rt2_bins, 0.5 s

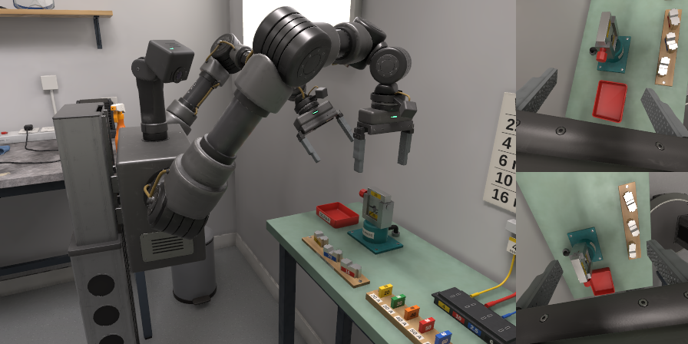R 512 -297 1102, 0 0 -100, -100 -8 0, 110. L 518 -77 1079, 36 -55 -75, -92 -8 -38, 110. Base. Camera 7 -975 1363, 29 90 -33, 95 -31 -1

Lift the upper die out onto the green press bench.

0 157 165 97 128 128 128 138 156 88 72 130 126 128 152 128 128 128
